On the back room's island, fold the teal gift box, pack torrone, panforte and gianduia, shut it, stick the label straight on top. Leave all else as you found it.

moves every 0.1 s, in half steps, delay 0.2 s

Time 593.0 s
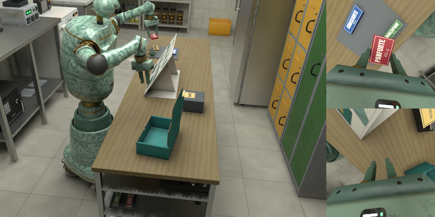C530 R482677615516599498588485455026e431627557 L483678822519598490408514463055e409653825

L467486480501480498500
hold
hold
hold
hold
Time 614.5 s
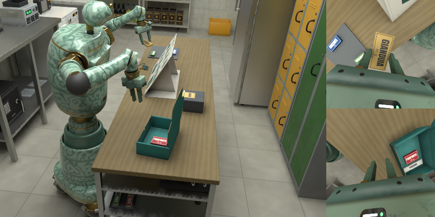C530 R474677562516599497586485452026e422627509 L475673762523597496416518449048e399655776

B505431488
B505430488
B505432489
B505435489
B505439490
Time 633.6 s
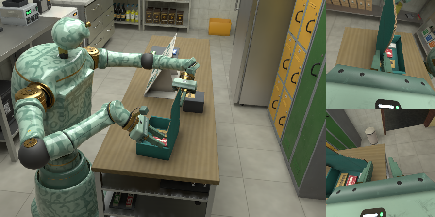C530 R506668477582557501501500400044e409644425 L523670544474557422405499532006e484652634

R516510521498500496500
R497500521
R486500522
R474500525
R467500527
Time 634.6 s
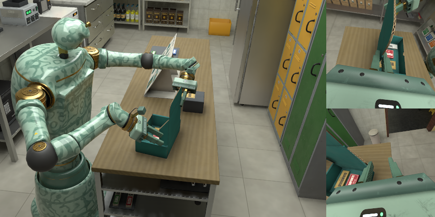C530 R505673487585553506508498400043e413649428 L523670545474558423405500532008e484652634

R512488529497432500500
R516488524497436500500
R519488527497432500500e534518516
R520488533497426500500e556550530
R516490537497424500500e573552544
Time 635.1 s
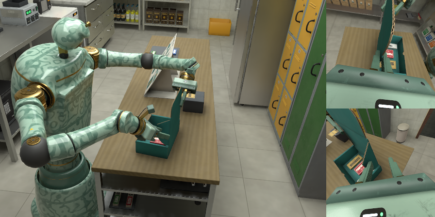C530 R508671494567556549562496421044e410643426 L523670544474557422405499532007e484652634

R514492539497430500500
R511494536500444500487
R508498531500462500500
R503502524500476500477
R502502520497482500500
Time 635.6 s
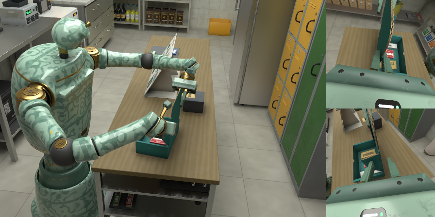C530 R512669502528557577595495469031e427651437 L523670544474558423405499532007e484652634

R498502517497484500485
hold
hold
hold
R502500501500498503527
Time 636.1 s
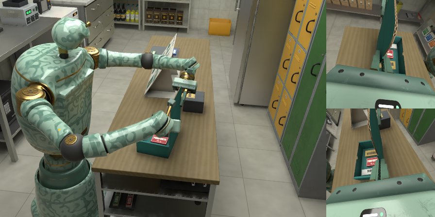C530 R513669505519557580598495481003e433651442 L523670545474558423405499532007e484652634

R504496498502500507500
R506498508
R504500520499500502483
R498502524499496502500
R493500518499494502500
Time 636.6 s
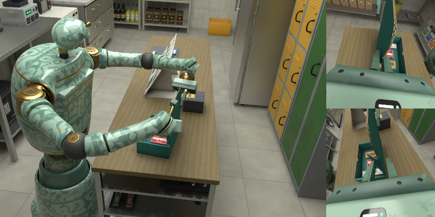C530 R514668506517557581598498481030e435651444 L523670544474558423405499532007e484652634

R493500508500494500500
hold
hold
R496500502498500499493
R496500502498500499493
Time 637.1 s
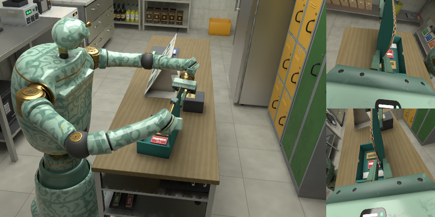C530 R513668509514557581599499484014e437651446 L523670544473557423405499532007e484652634

hold
hold
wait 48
R498498496500512500534
R495496488500522500540
R489486472500518500533
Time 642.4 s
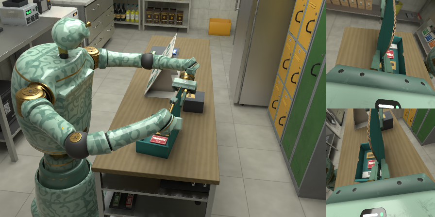C530 R513668509515557581599498483006e436651445 L523670544474557423405499532007e484652634

R484476460497508500500 L497498500
R479462445486502501500e478458476 L496500502500500497500
R473450440473502503500 L493500502498500493500
R462442449464504506500 L486500504495500485500
R454440471462504507540 L478502507492500475500
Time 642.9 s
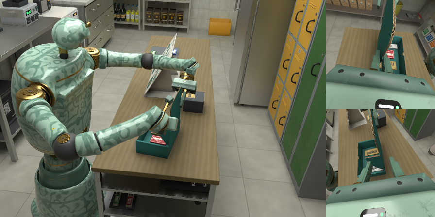C530 R510663499523562575596497473049e430647438 L523670544474558422405501532007e484652634

R450450515462502507540 L470506511490500465500
R452464553464502506521 L463510513488500458500
R464476579464502506500 L460516513488500453500
R478482587462502507500 L460522513488500450500e459530563
R497490590462502507500 L464526511486502451500e459530557
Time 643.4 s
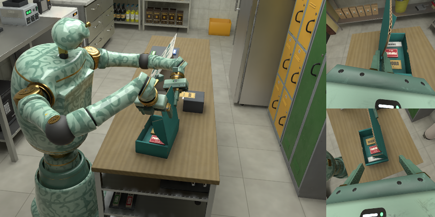C530 R498651500521584549596493471099e427630437 L516671546491555417409530530008e479657646

R513498590464502506500 L467528511488502453500
R523502590464502506500 L472530511490500457500
R525500590464502506500 L478528507492500464500
R525500590464504506500 L485520505494500474500
R522504588466504505500 L489514504496500483500
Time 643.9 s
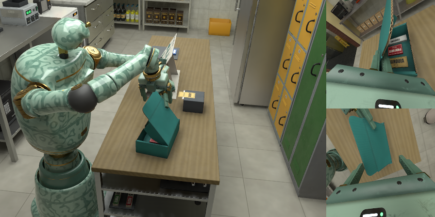C530 R500650523516597518596489473099e440614459 L507677548512544411430567524007e469665660

R520520581477502502500
R520536569489500501500 L499506502
R513542543
R506540521500500500500
R502524504
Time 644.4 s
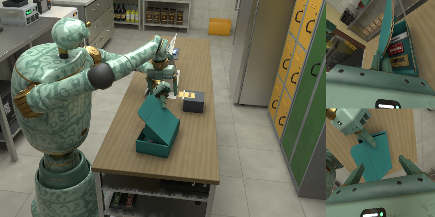C530 R505655544513599496595486474099e449609491 L505679549516540410438575522007e465668663

hold
hold
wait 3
R500498497
hold
hold
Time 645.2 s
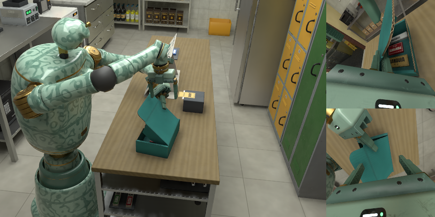C530 R506659545513599497595486473099e450612493 L505679549516540410438575522007e465668663

hold
R479510503e495490488
R462524504
R461538506 L498504499501500498500
R471548507 L498504499501500496500
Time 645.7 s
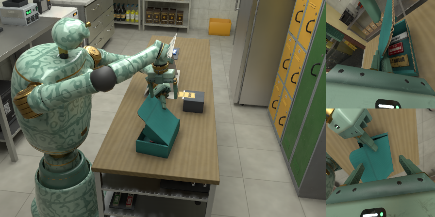C530 R505660545513599497595486473099e450612492 L505679549516540410438575522007e465668663

R482556506 L500502500500500494500
R493560502 L499498502497500495500
R505558497 L496500502495500493500
R516554493 L493502502497500492500
R523550491 L490504502496500489500
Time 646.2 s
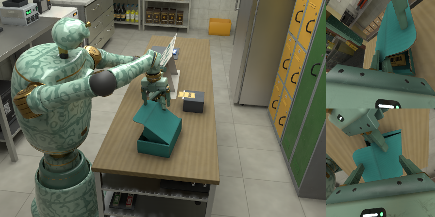C530 R498672546513599497595487473100e451615487 L505680549517539410441577522009e464669663

R526542491 L486508501496500486500
R526536491498500496500 L486512501494500482500
R522530493 L486514501493502481500
R512528495 L485518503493502478500
R504524498 L485518503494502476500
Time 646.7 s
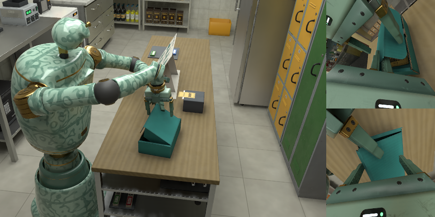C530 R503683545512599497596487474100e454623488 L504682550523534409451585519007e461672665

R497520500 L486518501495502478500
R494516500 L489516501497502482500
R494512500 L490516499497502485500
R494510500 L492514501498500487500
L493510499
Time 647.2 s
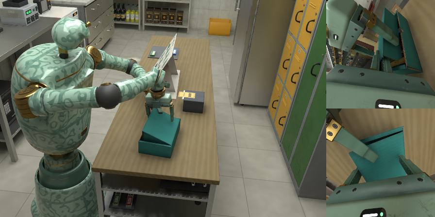C530 R503690545513599497596487474100e454627487 L502686550528523407468594514007e456676667

L496506499501502498500
L496504499
hold
hold
R492496503498498490469
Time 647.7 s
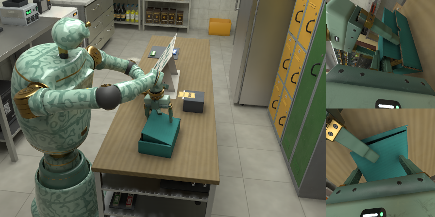C530 R502691545513599496596486474100e455628487 L501688550529520406474596512007e455678668

R481494507496496480500
R476494506495496478500
R479498506496496480500
R489506504496498489500
R497514500 L498502499503500500515
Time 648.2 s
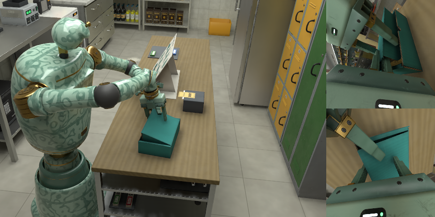C530 R498691546524597495594476477070e454625485 L501688550529520406474596513007e455678668

R500514500500500500500 L498502499510500498500
L499504502518500497505
L502504510528500495500
L505502525535500493500
L511498546543500490500
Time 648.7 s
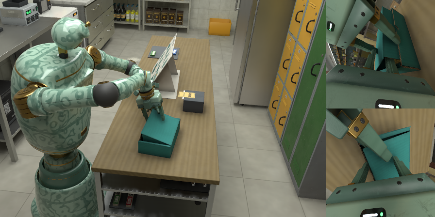C530 R497691547529596494593470478069e453624485 L500689550529526408475595519028e455678667

L515494563549500489500
L515486571554500489500
R501512498500500503503 L515478571553498490500
R498514499504500514500 L509484545534500495500
R494516500506500526500 L504494517514500499500
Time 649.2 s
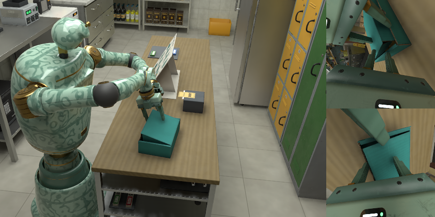C530 R497691547529596494593471478069e453624485 L503688563533557425483582555027e458665671

R496518499507500535500 L502500501
R497520500508500536500
R498518499508500531500
R497516500505500522500
R500520500503500515500
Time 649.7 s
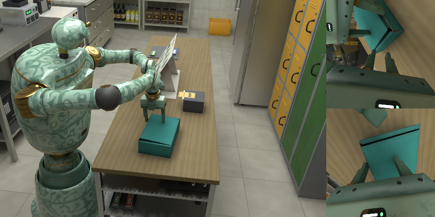C530 R496693547507600498597493478072e455629486 L504686569535567435485573567027e460661671

R500518500 L502498501
R497502500 L496488507
R498480499500500503472 L490476515500498503473
R505450494496502480500 L472472529507482516500
R513428485489504454500e479424479 L457474544514464533500
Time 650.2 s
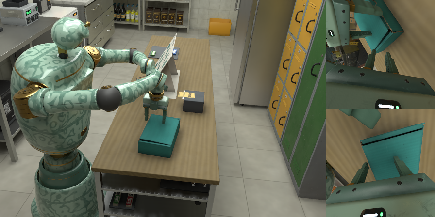C530 R496692547498600500597502477072e455630488 L504685569535567434485573567027e459660672

R531442466484506439500e477432472 L447476552518452547500
R551470449482506438500 L449480554521446555500
R563490438482506438500 L450482555524442558500
R561494439484504439500 L452482553524444558500
R546494452486502449500 L448480555524442558500
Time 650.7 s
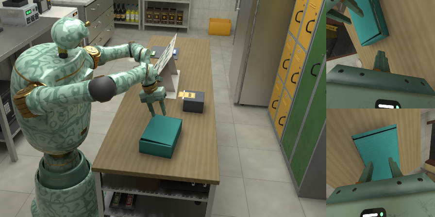C530 R503681540536593490590463476044e451617482 L494678581529584454444554563000e460650674

R532494469490502462500 L449480554523444556500
R519496484494502479500 L459484544519456545500
L473488532512470532500
L484494515508484518500
R498500499 L493498505
